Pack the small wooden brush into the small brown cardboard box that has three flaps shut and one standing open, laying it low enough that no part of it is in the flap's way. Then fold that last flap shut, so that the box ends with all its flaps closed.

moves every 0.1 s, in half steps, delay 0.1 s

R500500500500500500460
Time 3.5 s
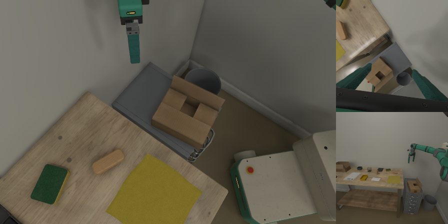C566 R485632363500600500484500599128e581573369

R495502487500498500460
R489508467501496497461
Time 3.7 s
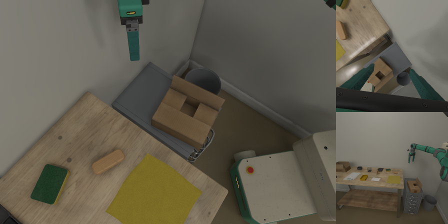C566 R485632362500600500484500599096e581573370

R482514444503492496500
R476518424503490496500
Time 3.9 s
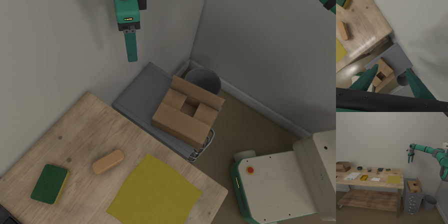C566 R483633358501600500481500598073e579573368

R472520410504488495500e453504457
R470522402503486494500e447502450
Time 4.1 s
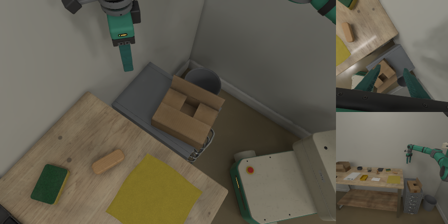C566 R480635349503600502477499597072e575574365

R468522399502486495500e445506443
R467524399502486495500e444508437
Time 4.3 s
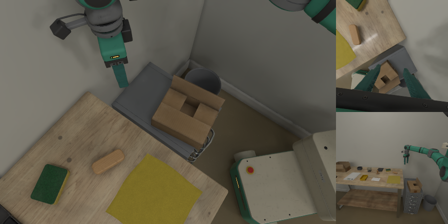C566 R477638337505600503472498596072e569574359

R467524399503486494500e444508433
R469524400503486494500e446510427
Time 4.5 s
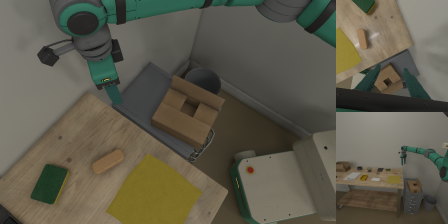C566 R473641326507600504467498594072e563575352

R469526400502486495500e448514424
R469532403502486495500e451516417
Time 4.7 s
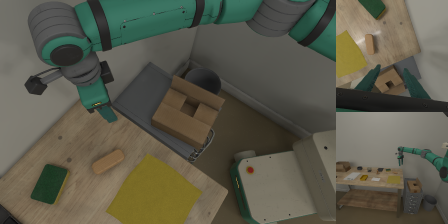C566 R470643315510599506462498592072e556576344

R470542405503486494500e453520412
R471548406502486495500e457524407
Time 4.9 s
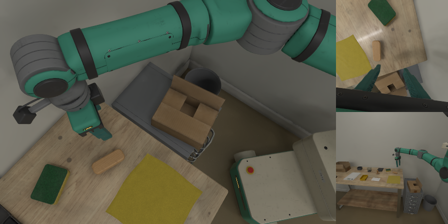C566 R466647304512599507457499590072e551578334

R474550416502486495500
R479550429503488496500
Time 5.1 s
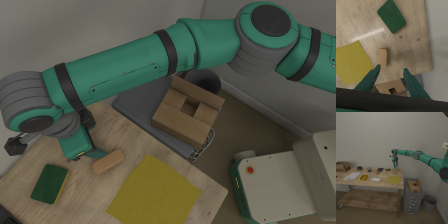C566 R463653294514599508452500588072e546581324

R484544447501492497500
R490530469501494497500
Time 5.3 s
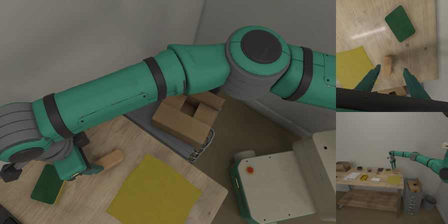C566 R461659287516598510448500585072e542584313

R495518480
R497506486
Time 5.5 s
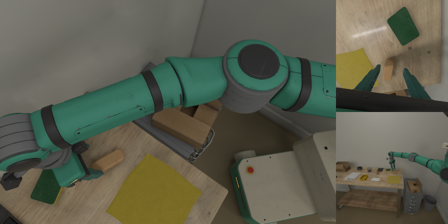C566 R460662285517598510447501585072e541586308

hold
R498498497
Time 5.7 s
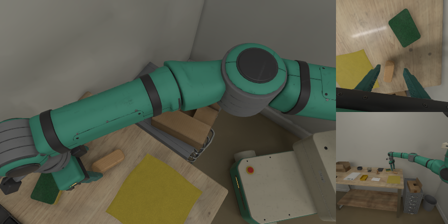C566 R460662284517598510446500584072e540587306

hold
R499500503
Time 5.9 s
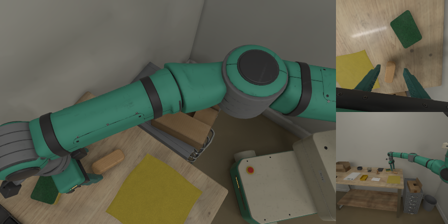C566 R460662282516598510446500584072e540587305

R504508507
R511524503
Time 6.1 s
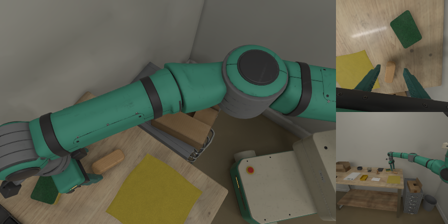C566 R460662283516598510446500584072e540587305

R512536500
R512542500
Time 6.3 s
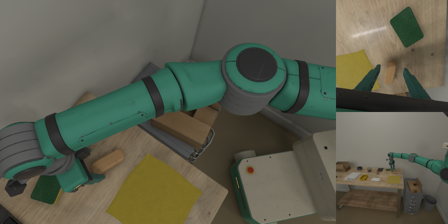C566 R462665283516598510446500584072e541588307

R510538501e504514516
R508528502
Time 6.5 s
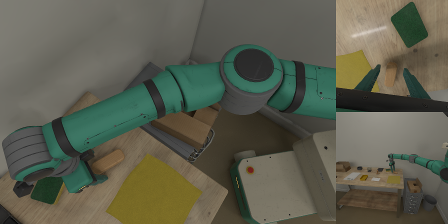C566 R463670284516598510446500584072e541591309

R504518500
hold
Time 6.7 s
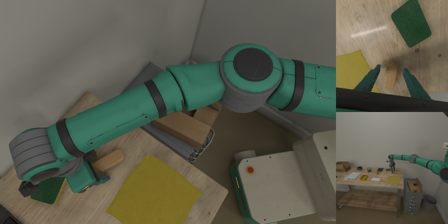C566 R463673284516598510446500584072e542592310

hold
R500500500500500500460
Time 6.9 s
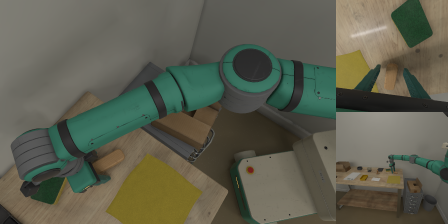C566 R463673284516598510446500584072e542592310

R500500500500500500460
R500500500500500500460
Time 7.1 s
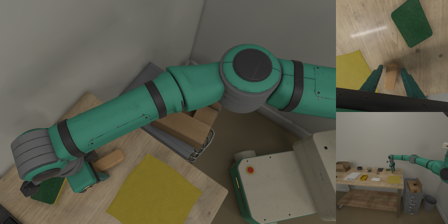C566 R463673284516598510446500584043e542592310

R500498500500500500465
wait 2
R500496500
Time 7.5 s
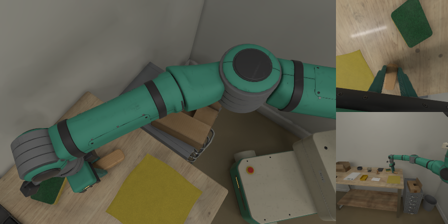C566 R463673284516598510446500584035e542592310

R504480503502502503500
R507456508504508507500
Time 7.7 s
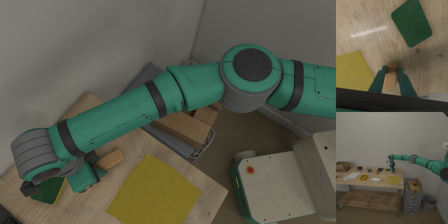C566 R463673284516598510446500584035e542592310

R512434518504512511500
R520422528504516516500e526452579
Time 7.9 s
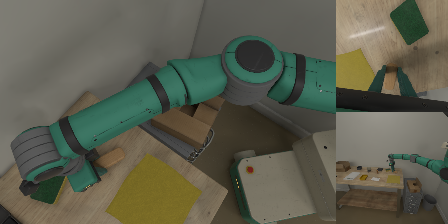C566 R464668285514598512449497586035e543590315

R537428546505520518500
R554444559506524519500
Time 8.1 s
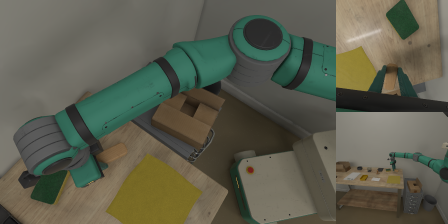C566 R466660288508599513454492589035e546585324

R563468572505524520500
R570488576505522520500e574488612
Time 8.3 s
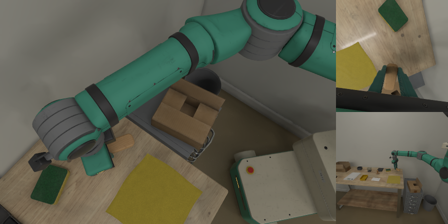C566 R472653294501599515463486592035e552581337

R572498579505522520500e581490604
R572498579502522520500e586496596
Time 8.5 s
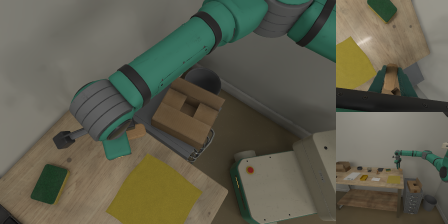C566 R479652302493598517473481594035e560580350

R570500580502522520500e591502589
R572500579502522520500e594504582
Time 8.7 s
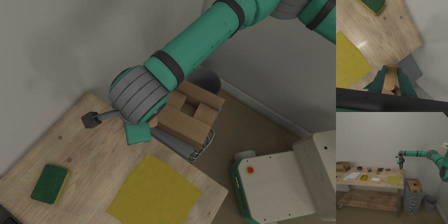C566 R487652311487597519482478596035e570579361

R571502577500522521500e602508576
R571508577498522522500e608514570
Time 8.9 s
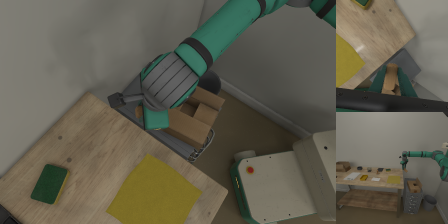C566 R495652320480596521492477597035e581579370

R568520576499522523500e610526562
R564532574500522525500e614540553
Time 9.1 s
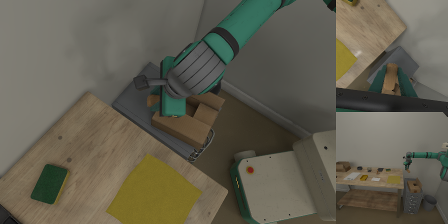C566 R503652329474594523503477597035e593581378

R558550566498522524500e613556542
R553564562496522525500e612570531
